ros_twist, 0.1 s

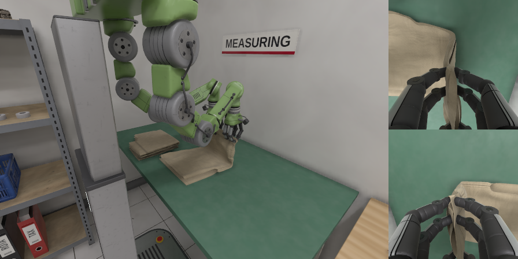R 507 -87 151, 8 0 -100, -100 0 -8, 2, tips 18 -11 145, 18 7 144, -18 9 144, -18 -8 144. L 500 45 150, 9 0 -100, 100 -1 9, 0, tips 18 4 147, 18 -12 146, -18 -10 144, -18 8 146. Base. Camera -174 -659 566, 55 74 -39, 80 -60 1

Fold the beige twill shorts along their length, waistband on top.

right_twist: {linear: {x: -0.019, y: -0.001, z: 0.010}, angular: {x: 0.00, y: 0.00, z: 0.00}}
right_gripper: {position: 0.000}
right_thumb: {thumb_x: 0.000, thumb_y: 0.000, thumb_z: 0.000}
right_index: {index_x: 0.000, index_y: 0.000, index_z: 0.000}
right_middle: {middle_x: 0.000, middle_y: 0.000, middle_z: 0.000}
right_ring: {ring_x: 0.000, ring_y: 0.000, ring_z: 0.000}
left_twist: {linear: {x: -0.019, y: -0.001, z: 0.010}, angular: {x: 0.00, y: 0.00, z: 0.00}}
left_gripper: {position: 0.000}
left_thumb: {thumb_x: 0.000, thumb_y: 0.000, thumb_z: 0.000}
left_index: {index_x: 0.000, index_y: 0.000, index_z: 0.000}
left_middle: {middle_x: 0.000, middle_y: 0.000, middle_z: 0.000}
left_ring: {ring_x: 0.000, ring_y: 0.000, ring_z: 0.000}
cmd_vel: {linear: {x: -0.250, y: 0.001}, angular: {z: 0.00}}
